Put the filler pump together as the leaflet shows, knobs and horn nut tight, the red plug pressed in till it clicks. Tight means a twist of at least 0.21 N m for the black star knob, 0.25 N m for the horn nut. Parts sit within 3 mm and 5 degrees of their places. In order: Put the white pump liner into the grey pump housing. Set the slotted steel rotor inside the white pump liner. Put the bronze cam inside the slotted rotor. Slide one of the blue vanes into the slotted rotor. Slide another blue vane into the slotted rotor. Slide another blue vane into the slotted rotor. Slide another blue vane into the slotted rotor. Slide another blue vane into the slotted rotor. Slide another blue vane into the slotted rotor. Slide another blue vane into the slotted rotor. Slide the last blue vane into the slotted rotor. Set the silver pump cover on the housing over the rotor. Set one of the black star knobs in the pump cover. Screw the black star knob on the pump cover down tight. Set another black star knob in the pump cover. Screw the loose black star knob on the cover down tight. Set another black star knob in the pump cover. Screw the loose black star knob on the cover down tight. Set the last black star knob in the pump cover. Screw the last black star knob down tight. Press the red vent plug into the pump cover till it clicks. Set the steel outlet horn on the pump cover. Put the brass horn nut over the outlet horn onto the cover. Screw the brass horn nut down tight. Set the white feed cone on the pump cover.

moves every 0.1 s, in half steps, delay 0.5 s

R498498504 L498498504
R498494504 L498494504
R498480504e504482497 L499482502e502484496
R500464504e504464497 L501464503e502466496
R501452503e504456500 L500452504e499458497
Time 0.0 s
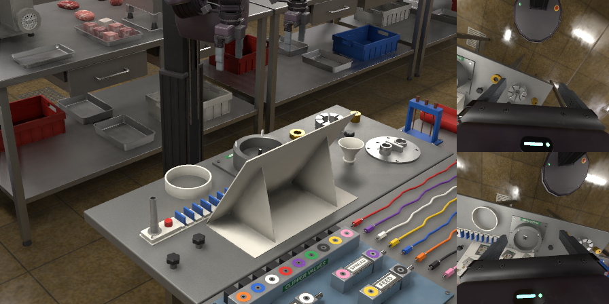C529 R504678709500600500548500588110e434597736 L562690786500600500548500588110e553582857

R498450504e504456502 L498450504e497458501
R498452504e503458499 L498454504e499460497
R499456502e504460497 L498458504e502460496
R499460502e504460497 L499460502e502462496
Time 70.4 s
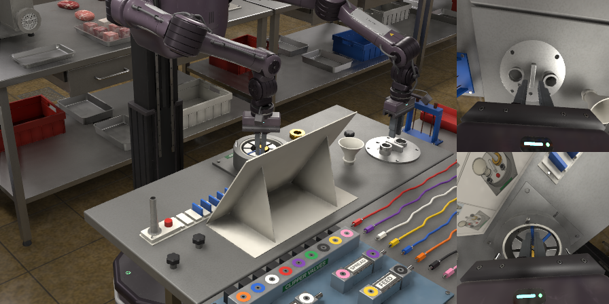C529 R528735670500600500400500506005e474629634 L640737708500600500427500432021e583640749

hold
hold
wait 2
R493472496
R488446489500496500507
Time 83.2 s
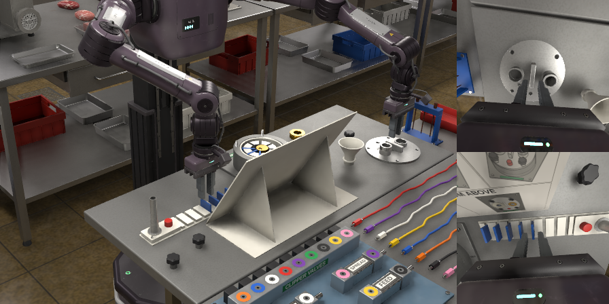C529 R488738616500600500426500433021e425629617 L640737707500600500427500432021e584640750

R499528501
R497516500
hold
hold
R499498501499500499479
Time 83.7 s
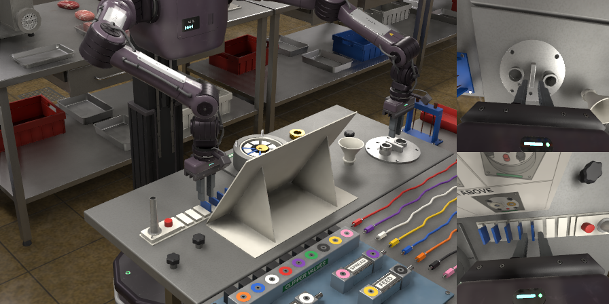C529 R488741616500600500425500433021e426631617 L640737708500600500427500432021e584640750

hold
R497498500500500500500
hold
hold
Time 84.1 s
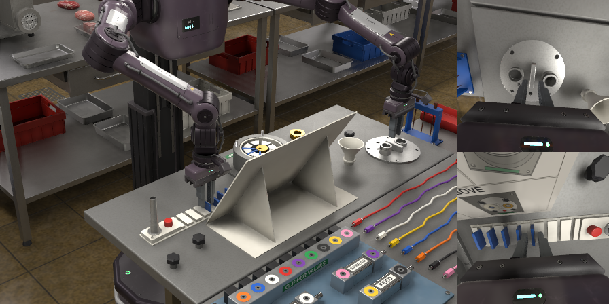C529 R488745616500600500425500434021e427633617 L640737707500600500427500432021e584640750

hold
hold
hold
R499472501e504482498
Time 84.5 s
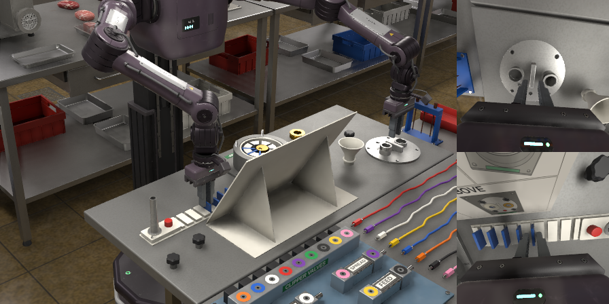C529 R488745616500600500425500434009e427633617 L640737708500600500427500432021e584640750

R500440503
R506408514
R520390529
R540408554
R560440577
R579472594e598488507
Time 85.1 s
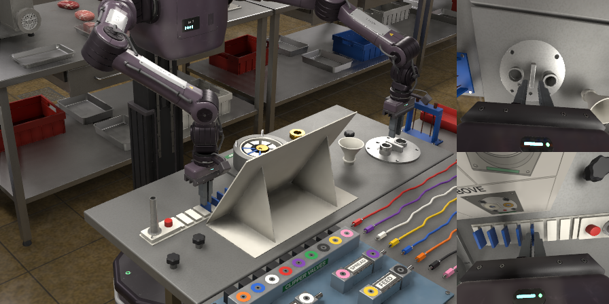C529 R489743616500600500425500433005e426631617 L640738707500600500427500432021e584641750

R590492607
R592500611e623506527
R589500611e624494541
R586498608e618494551
